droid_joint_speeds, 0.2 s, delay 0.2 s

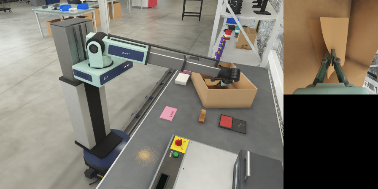R joints -28 78 205 195 45 -87 -13, 704 524 846, -40 58 -71, -40 58 71, 1. Torso joints 689. Base. Camera 922 -802 1558, -47 69 -55, 83 56 -1

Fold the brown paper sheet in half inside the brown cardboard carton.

[-0.04, -0.04, 0.002, 0.002, -0.16, 0.09, 0.01, 1.00, 0.000, 0.000, 0.000, 0.00]
